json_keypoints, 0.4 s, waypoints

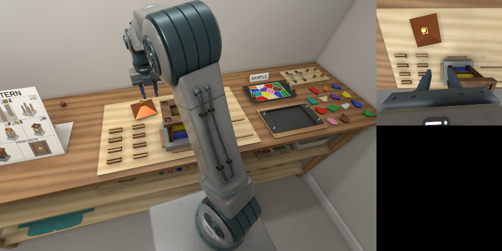R 560 126 209, -1 0 -100, 2 -100 0, 39. Camera -4 129 681, 59 -18 -78, -29 -96 0
{"arm": {"points": [560.7, 126.0, 328.7, 559.1, 155.4, 208.6, 560.2, 96.1, 208.8]}}

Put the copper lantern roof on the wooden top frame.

{"arm": {"points": [657.2, 168.2, 281.3, 653.9, 197.5, 161.3, 659.6, 138.5, 161.3]}}
